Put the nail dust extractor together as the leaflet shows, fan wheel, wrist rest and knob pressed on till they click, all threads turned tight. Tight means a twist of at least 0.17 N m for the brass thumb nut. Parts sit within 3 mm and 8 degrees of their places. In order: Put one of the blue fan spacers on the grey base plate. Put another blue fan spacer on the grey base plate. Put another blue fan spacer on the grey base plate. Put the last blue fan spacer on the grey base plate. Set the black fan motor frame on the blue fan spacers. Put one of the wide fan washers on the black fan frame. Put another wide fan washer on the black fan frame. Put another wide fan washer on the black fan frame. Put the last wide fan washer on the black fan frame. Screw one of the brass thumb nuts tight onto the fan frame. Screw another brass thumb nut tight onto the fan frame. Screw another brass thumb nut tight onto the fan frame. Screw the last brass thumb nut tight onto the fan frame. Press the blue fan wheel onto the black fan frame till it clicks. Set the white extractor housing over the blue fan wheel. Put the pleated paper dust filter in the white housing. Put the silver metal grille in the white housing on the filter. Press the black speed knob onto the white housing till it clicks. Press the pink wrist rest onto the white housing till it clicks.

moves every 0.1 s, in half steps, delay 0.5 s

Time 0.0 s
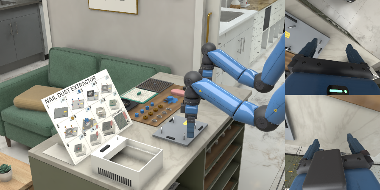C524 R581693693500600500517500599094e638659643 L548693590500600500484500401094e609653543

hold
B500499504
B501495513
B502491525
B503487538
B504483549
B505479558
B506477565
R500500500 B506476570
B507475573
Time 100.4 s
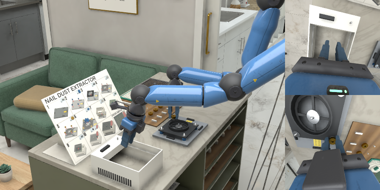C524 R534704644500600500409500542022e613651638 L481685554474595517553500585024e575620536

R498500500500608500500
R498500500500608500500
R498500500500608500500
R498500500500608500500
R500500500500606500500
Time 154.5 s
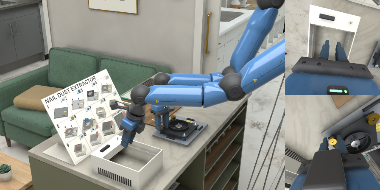C524 R518705619500600500569500572032e597646631 L481685554474595517553500585024e575620536

R502498500500400500500
R500500500500400500500
R500500500500398500500
R500500500500398500500
R502500500500398500500
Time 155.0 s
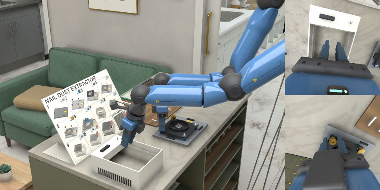C524 R518705619500600500478500598032e597646631 L481685554474595517553500585024e575620536

R502500500500398500500
R500498500500398500500
R500498500500398500500
R500500500500400500500
R500500500500398500480
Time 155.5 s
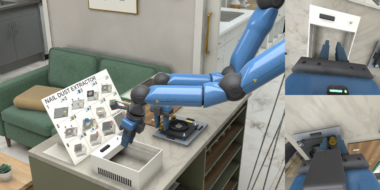C524 R518705619500600500407500536032e597646631 L481685554474595517553500585024e575620536

R500500500500398500500
R502498500500414500500
R502498500500488500500
R500498500500566500500
R500498500500602500500
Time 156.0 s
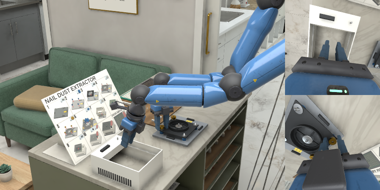C524 R518705619500600500418500442032e597646631 L481685554474595517553500585024e575620536

R500498500500608500500
R500498500500608500500
R500498500500608500500
R500498500500608500500
R500498500500606500500
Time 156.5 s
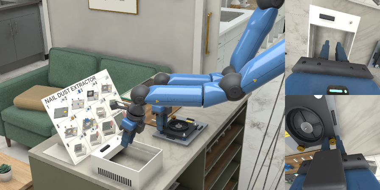C524 R518705619500600500425500434024e597646631 L481685554474595517553500585024e575620536

R502498500500606500500
R502498500500608500500
R502498500500608500500
R502498500500608500500
R502498500502608500500
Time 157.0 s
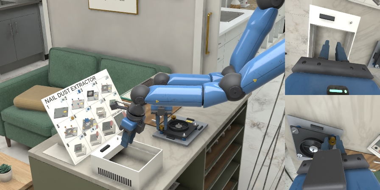C524 R518705619500600500405500532024e597646631 L481685554474595517553500585024e575620536

R502498500502608500500
R502498500500606500500
R502498500500606500500
R502498500500608500500
R502498500500608500500
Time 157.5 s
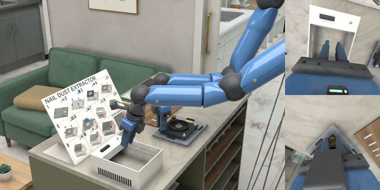C524 R518705619500600500479500598024e597646631 L481685554474595517553500585024e575620536

R502498500500608500500
R502498500500608500500
R502498500500608500500
R500498500500608500500
R500498500500608500500
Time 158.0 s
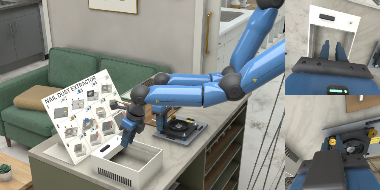C524 R518705619500600500573500568024e597646631 L481685554474595517553500585024e575620536

R502498500500600500500
R502500500500564500500
R502500500500524500500
hold
hold
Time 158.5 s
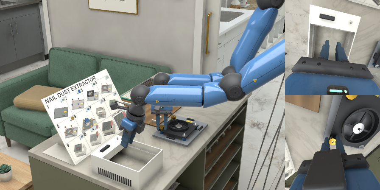C524 R518705619500600500596500473023e597646631 L481685554474595517553500585024e575620536

hold
R502500500500502500510
R502500500500502500508
hold
hold
R500498500
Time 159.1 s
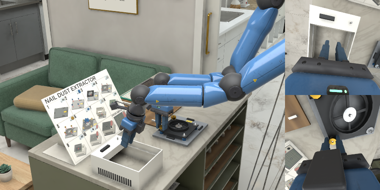C524 R518705619500600500579500439024e598646631 L481685554474595517553500585024e575620536

hold
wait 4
R500498500
hold
hold
hold
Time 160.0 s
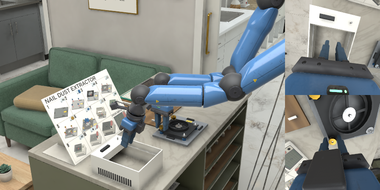C524 R518705619500600500579500438032e598646631 L481685554474595517553500585024e575620536

R500486500
R500472504500494500507
R498470522500468500500
R498476542500440500500
R495488559500424500500
R494502569502418500500
R492506571502418500500
R494506571500418500500
R494506573500418500500
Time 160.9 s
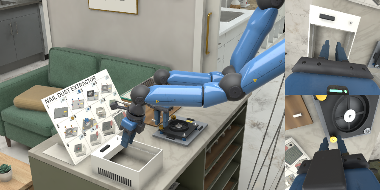C524 R518700622500600500588500453038e597646633 L481685554474595517553500585024e575620536

R494506573500418500500
R494506571502416500500
R494508571502416500500
R494508571500418500500
R492506571500418500500
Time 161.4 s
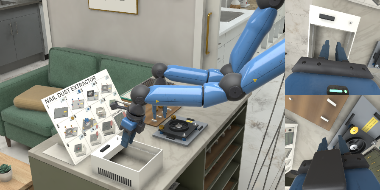C524 R516700642500600500596500529039e596646639 L481685554474595517553500585024e575620536

R492506571502416500500
R494506571502418500500
R495506561500430500500
R496504549500444500500
R499502530500464502500
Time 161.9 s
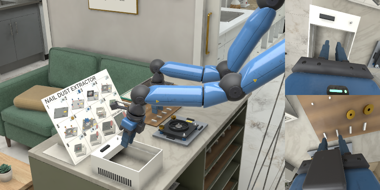C524 R514702662500600499547500588039e592644646 L481685554474595517553500585024e575620536

R499500514500482502500
R500498504502492500500
hold
hold
hold
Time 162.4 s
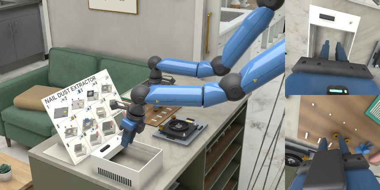C524 R513704678500600500483500599039e588641652 L481685554474595517553500585024e575620536

hold
R502518502500502500500
R502534502
R500534500
R500526500
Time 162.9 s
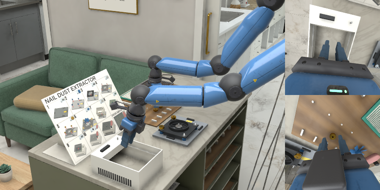C524 R513704679500600500478500597039e588640652 L481685554474595517553500585024e575620536

R502514500
R502504500
hold
R500500500500500500473
hold
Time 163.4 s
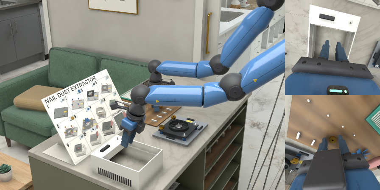C524 R513711680500600500479500598039e587640652 L481685554474595517553500585024e575620536

hold
hold
hold
hold
hold
hold
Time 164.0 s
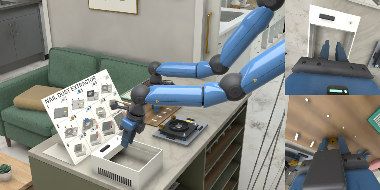C524 R513712680500600500479500598026e587640652 L481685554474595517553500585024e575620536

R502488500
R504476498500494500500
R517468483498464500500
R531466463498432500500
R544472448500414500500
R551478441500410500500
R555482439500408500500
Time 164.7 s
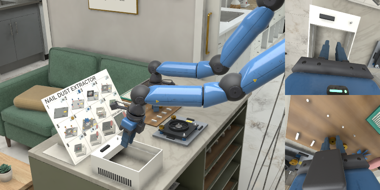C524 R513709679500600500477500597024e588640652 L481685554474595517553500585024e575620536

R555484439500406498500
R553486439500408498500
R553486439500408500500
R553486439500408500500
R553486441500408498500
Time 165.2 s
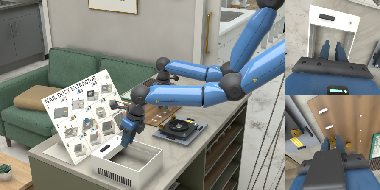C524 R525702666499600500415499552024e602648644 L481685554474595517553500585024e575619536

R555486439498408498500
R555486439498408498500
R553488439500408500500
R551488441500410500500
R547488446498416500500
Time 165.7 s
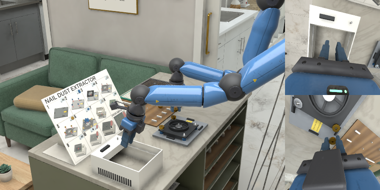C524 R540698649500600501406500466024e618652638 L481685554474595517553500585024e575619536

R540490454498428498500
R527494470500454498500
R513498485500478500500
R504498496498492500500
hold
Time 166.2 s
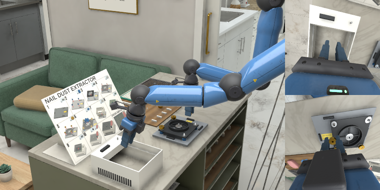C524 R554694632499600500466500406024e633653636 L481685554474595517553500585024e575620536

hold
hold
hold
hold
hold
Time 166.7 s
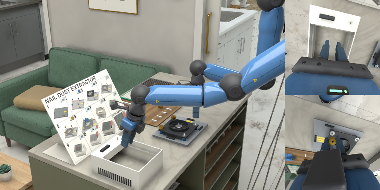C524 R558694628500600500488500401024e636653637 L481685554474595517553500585024e575620536

R502516500
R502532500
R502536500
R502532500
R502526500
R502518500
R500510500
